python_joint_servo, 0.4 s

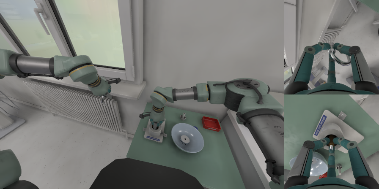R joints 97 11 -110 97 -110 83 -116, 467 1 87, 0 0 -100, 100 -7 0, 11, tips 0 -14 147, 11 6 147, -12 7 147. L joints 133 56 -124 130 -127 85 -77, 488 288 279, 53 8 -85, -48 -79 -38, 14, tips 0 15 147, 13 -7 146, -13 -7 146. Torso joints 381. Base. Camera 111 18 608, 77 15 -62, 19 -98 0
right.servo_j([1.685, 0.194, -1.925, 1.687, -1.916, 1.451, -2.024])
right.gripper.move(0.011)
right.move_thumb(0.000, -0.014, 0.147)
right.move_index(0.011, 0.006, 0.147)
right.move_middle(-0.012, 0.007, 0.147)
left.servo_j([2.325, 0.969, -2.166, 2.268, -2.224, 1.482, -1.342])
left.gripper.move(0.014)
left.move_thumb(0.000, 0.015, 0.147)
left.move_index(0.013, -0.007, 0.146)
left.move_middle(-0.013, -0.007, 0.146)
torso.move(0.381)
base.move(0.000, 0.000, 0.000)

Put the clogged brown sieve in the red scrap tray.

right.servo_j([1.754, 0.205, -1.896, 1.706, -1.866, 1.497, -2.052])
right.gripper.move(0.000)
right.move_thumb(0.000, -0.009, 0.144)
right.move_index(0.004, 0.003, 0.143)
right.move_middle(-0.005, 0.003, 0.144)
left.servo_j([2.326, 0.969, -2.166, 2.268, -2.224, 1.483, -1.342])
left.gripper.move(0.000)
left.move_thumb(-0.002, -0.006, 0.135)
left.move_index(-0.004, 0.006, 0.135)
left.move_middle(0.008, 0.010, 0.130)
